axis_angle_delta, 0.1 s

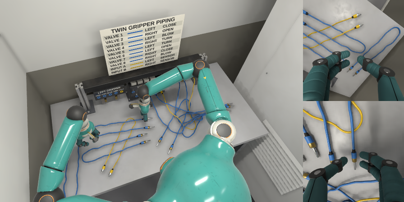R 484 -167 41, -1 0 -100, 80 -60 0, 25, tips 0 -22 146, 12 21 147, -12 21 146. L 503 174 201, 0 0 -100, -1 100 0, 15, tips 0 17 146, 12 -16 146, -12 -15 147. Base. Camera 18 294 1128, 39 -43 -82, -72 -69 2

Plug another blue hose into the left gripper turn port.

right position: 0.1 0.1 -0.2; rotation: 0.07 -0.01 1.00 0.3; gripper: 2.0; thumb: 0.0 0.3 -0.1; index: 0.0 -0.3 -0.1; middle: 0.0 -0.2 0.0
left position: 0.0 0.0 0.0; thumb: 0.0 0.0 0.0; index: 0.0 -0.1 0.0; middle: 0.0 0.0 0.0
